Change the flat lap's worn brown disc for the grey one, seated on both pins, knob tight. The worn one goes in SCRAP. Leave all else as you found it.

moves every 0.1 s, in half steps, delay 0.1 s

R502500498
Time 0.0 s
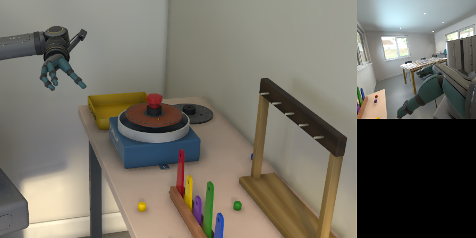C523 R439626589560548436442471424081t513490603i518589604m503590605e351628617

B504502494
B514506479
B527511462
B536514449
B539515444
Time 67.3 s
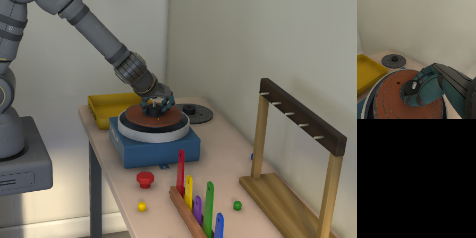C523 R491653622482587546593499537038t513511605i518561606m503562606e417564581

Rt500506499i500497499m500498499
Rt501515498i499492498m500494499
Rt502523495i499486495m500491497
R500500498t502523495i499485496
Rt502524494i499484495m500490497
hold
Rm501491498
R500498498
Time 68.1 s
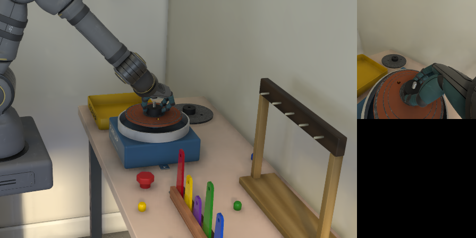C523 R491653622482587546593499537034t513514604i517560605m503561605e417564581

R500490498
R500480500
R500464500
R500450500
R500444500
R498442504
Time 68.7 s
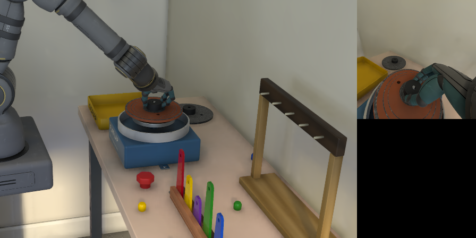C523 R491648622482587546593499537034t512514604i517560605m503561605e414563580

R491448519
R482458541
R472474568500498502500
R463486588
R456494603500496500500
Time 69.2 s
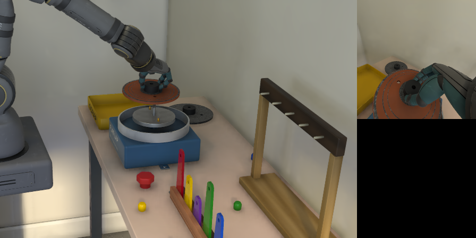C523 R488638629482587546593500537034t512514604i517560605m503561605e407561580

R452496611
R451498615
R451498615502498500500
R451498615502496500500
R452502613
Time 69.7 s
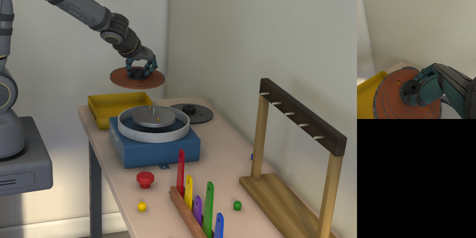C523 R477638654481587546592500539034t512514604i517560605m503561605e405561583

R454522607
R459546594500498500500
R470576570
R482598543
R495602518t501523495i500484496
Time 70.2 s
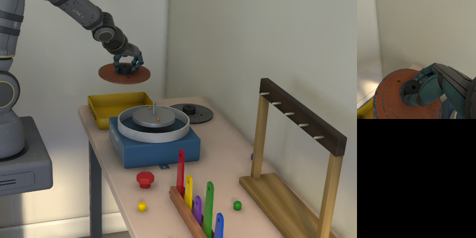C523 R467645677480587545591500542034t513514604i517560605m503561605e412564591

R500588504
R502564498
R500546496
R500526496
hold
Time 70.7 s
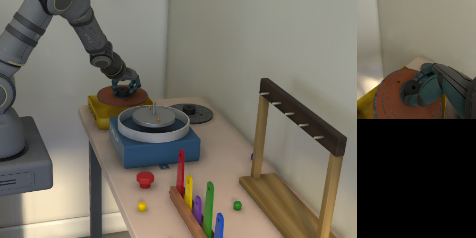C523 R466664680480587545591500542034t512513604i518559605m503560605e431572592

hold
R502498498
hold
Rt503525494i499486496
hold
hold
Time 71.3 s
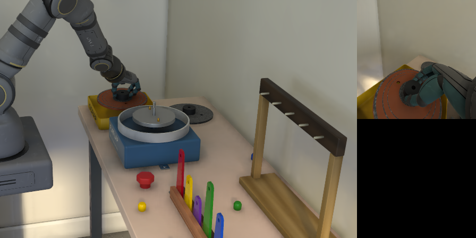C523 R466666679480587545591500542034t511513604i518559605m503560605e432573591

R502522498
R502544500
R504556500
R504550500
R502536500e538536496
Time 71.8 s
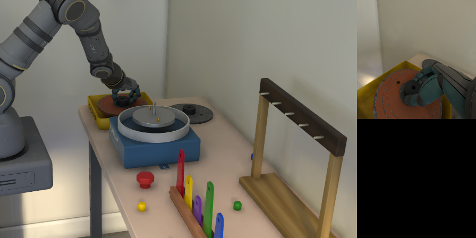C523 R467672680480587545591500542034t512513604i518559605m503560605e438577592

R502524498e528526494
R502516498e518518497
R500512498e510510501
Re506506502
hold
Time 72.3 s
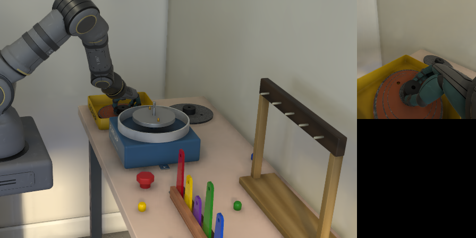C523 R467678680480587545591500542034t512513604i518559605m503560605e444583592

hold
hold
R502498500
hold
hold
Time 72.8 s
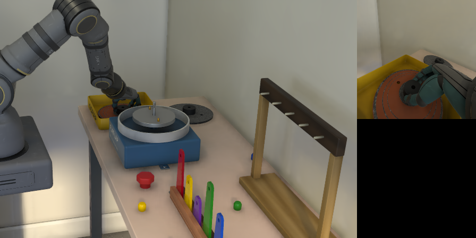C523 R467678680480587545591500542034t513513605i518559605m503560605e444583592

R500498498
hold
hold
R502498500
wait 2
R500502498t501513498i500493498m500496499
R498504498t500499500i500499500m500499500
Ri500501500m500501500
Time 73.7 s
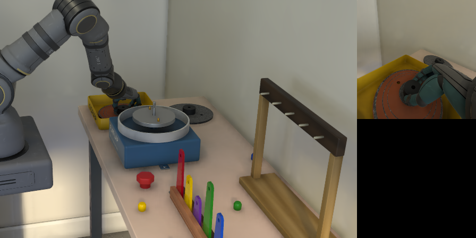C523 R467678680480587545591500542034t513513605i518559605m503560605e444583592

R498504498t500498500i500501500m500502500
Rt500499500i500502500m500503500
R500500498t500498500i500503500m500504501
R500482498t500494500i500511500m500511501
R502462498t500491500i500514500m500517500
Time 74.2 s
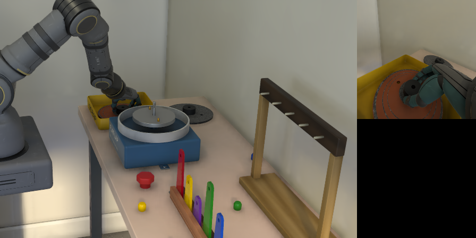C523 R467678680480587545591499542040t513510605i518563606m504563605e444583592

R508438500492498496500t500494500i500511500m500513500
R516426501482498493500m500505500
R524432505479498491500
R529450510488498493500
R535472508492498494500t500501500
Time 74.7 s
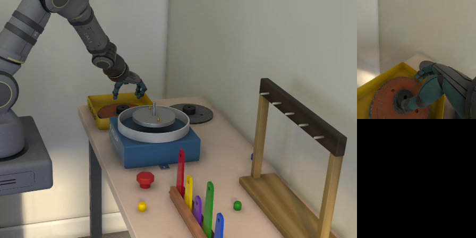C523 R470666680482592536590501543060t513503605i518575606m503576606e428572598

R541482508492498494500e436506568
R539482508492498492500e444512563
R539482508490498493500e463516548
R552488505488500493500
R583494509481498491500
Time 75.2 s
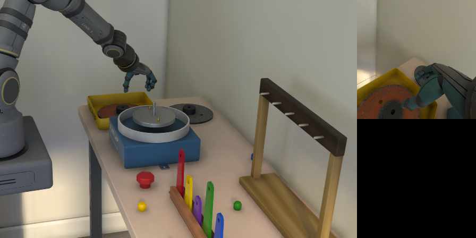C523 R478662682486594530589499545059t513504605i518575606m503575606e414572612

R609498516477498487500
R623498519473496486500
R625500519473496486500
R625504519473496486500
R611522518477496487500
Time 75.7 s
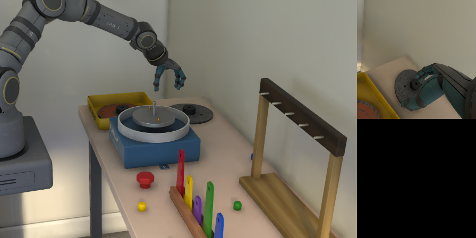C523 R503661685494599511588500547059t513504605i518575606m503575606e419587625

R587546513483498489500
R558562507490498493500
R530562502
R512546499
R504524498
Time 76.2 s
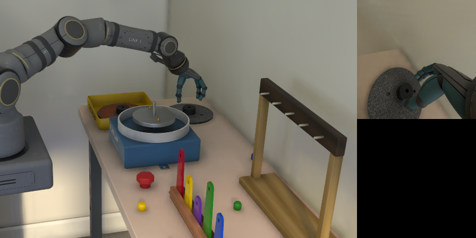C523 R518672688500600499587500549059t513504605i518575606m503575606e432609629

hold
hold
hold
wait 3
R500514498t500504500i500496500m500495500
R500530496
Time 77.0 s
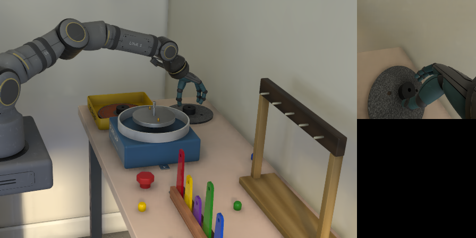C523 R518674687500600500587500549059t513504605i518575606m503575606e433610629

R500536496t500504500m500495500
R500528498t500504500i500496500m500495500
R500514500t499504500i500496500m500495500
Rt499504500i500496500m500494500
Rt500504500i500496500m500494500
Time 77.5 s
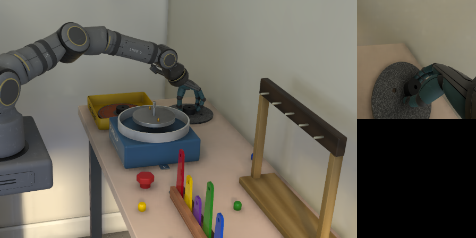C523 R518680687500600500587500549046t513510605i518569606m504567606e434613630

Rt500504500i500495500m500494500
Rt500504500i500495500m500494500
Rt500504500i500494500m500497500
Rt500499500i500494500m500499499
Ri500494500
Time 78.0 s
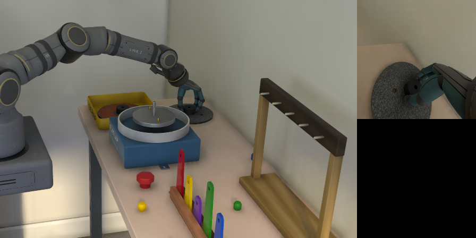C523 R518680687500600500587500549037t513513605i518562606m504562606e434613630

Rt500509499i500495499m500495499
Rt501519496i499491497m500493498
Rt501516497i499494498m500495499
Rt501517497i499492498m500495498
Rt501517497i500491498m500494498
hold
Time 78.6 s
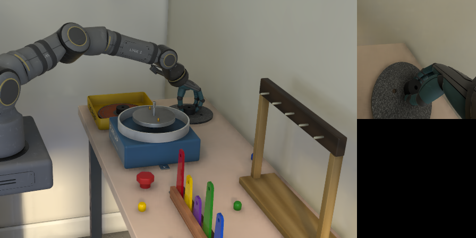C523 R518680687500600500587500549034t513514604i518560605m503561605e434613630

hold
R500488498m501493498
R500474496
R500450494500492500500t501518496i499490497
R497428490500482500500t501516497i499491498e495452486
R495404484500470500500t501519496i499489498e497436478
R493386480500464500500t501521495i499488497m500492497
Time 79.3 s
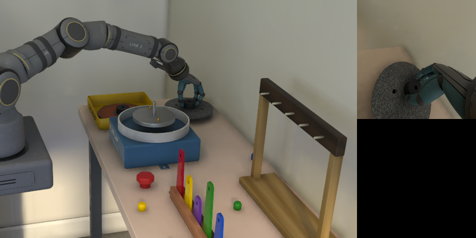C523 R518673687500600500585500553034t513514604i518560605m504561605e433608629

R491376476500460500500t501523494i499486496m500491497
R488376473500458500500
R486390463502456500500
R481412455502454500500
R481440453500454502500
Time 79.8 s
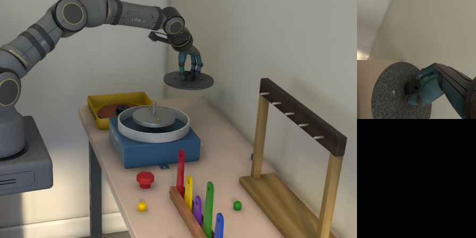C523 R516648682501600500565500576033t512515604i518560605m503560605e433592620

R483462455500454502500
R483478457500454500500
R483486455500454500500
R481490453500454500500
R481494449500454500500
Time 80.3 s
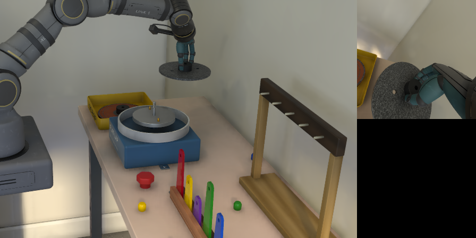C523 R511639672500600500534500594033t512515604i518560605m503560605e436585611

R479496447500454500500
R479498445500456500500
R479498445500456502500
R477498445498454502500e509502485
R479498445498454500500
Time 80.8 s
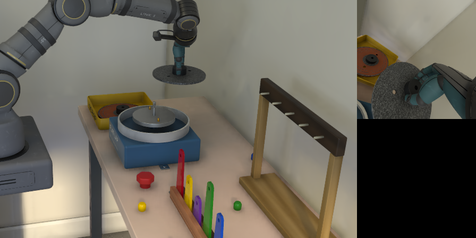C523 R507639660500600501499499600033t512515604i518560605m503560605e438583604

R477498447500454500500
R479498445500456500500
R479498445500454500500
R479498445500454500500
R477498447500454502500
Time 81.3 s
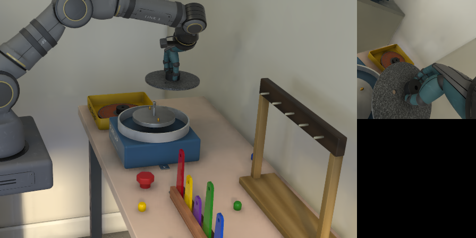C523 R502639648501600500463500593033t512515604i518560605m503560605e440583601

R477498447498456502500
R477498445498456500500
R477498443500454500500
R477498441500454500500
R477500441500454500500
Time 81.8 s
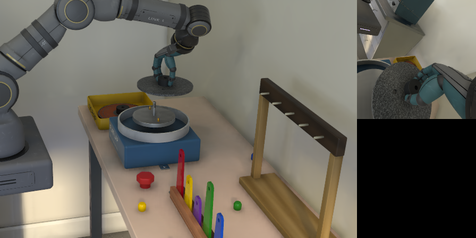C523 R496639636500600500433500574033t512515604i518560605m503560605e442583598

R477502443500456500500
R479504453498460500500
R486508463498466502500
R491514476498474502500
R493518484500484500500
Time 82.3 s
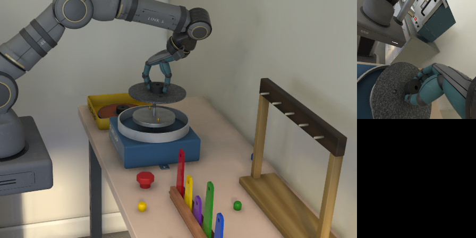C523 R492640624500600500412500548033t512515604i518560605m503560605e441582596

R496512492500492500500
R498504496
hold
hold
hold
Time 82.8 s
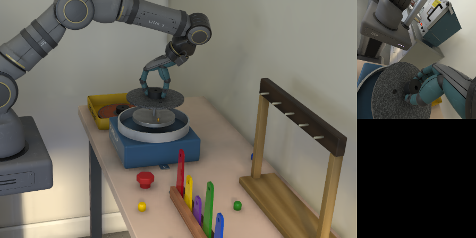C523 R491643622500600500409500542033t512515604i518560605m503560605e442582596

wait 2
R500498498
R500500496500502500500
R498500496500504500500
R498500494
R498502496500504500500
R500506496
R500508498
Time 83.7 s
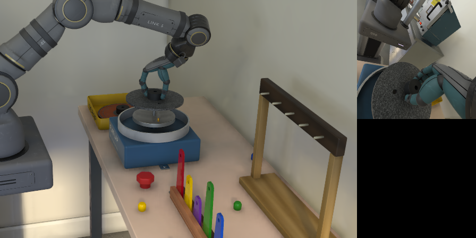C523 R490643622500600500410500544033t512515604i518560605m503560605e441581595

R500510498
R500510500
R500512500
R500510500
R500510498
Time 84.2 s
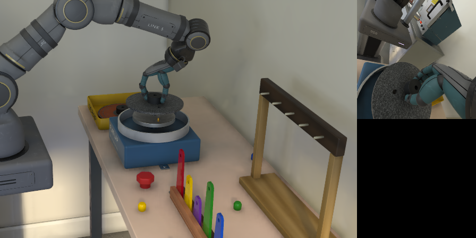C523 R490646622500600500410500544033t512515604i518560605m503560605e442582596

R500510498
R500510498
R500510500
R500510500
R500512500
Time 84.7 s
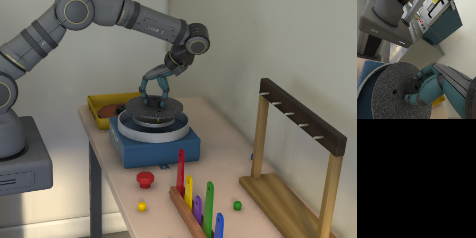C523 R490649622500600500410500544033t512515604i518559605m503560605e442582596

R500510498e498502508
R500510498
R500510498
R500512498
R500510498
